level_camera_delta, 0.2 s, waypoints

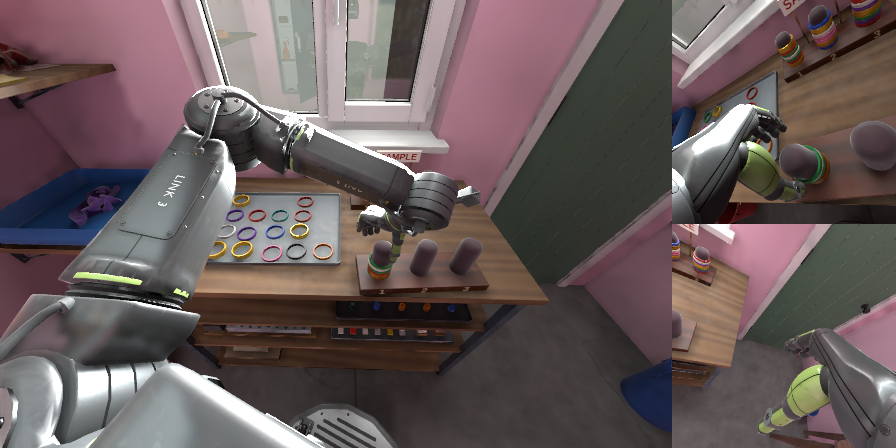R 519 156 163, 0 100 0, 39 0 92, 96, tips 15 -12 123, 21 106 124, 4 106 125, -13 107 122, -28 104 102. L 109 385 349, 0 100 -1, 31 -1 -95, 76, tips 14 -1 124, 21 -92 126, 4 -91 126, -12 -89 122, -28 -93 108. Base. Head 23 43. Camera 511, 0 68 73, 100 0 0

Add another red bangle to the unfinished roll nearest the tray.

R500500500 L482457518500499500499t500499500i500500500r500498500l500500500 B500500500
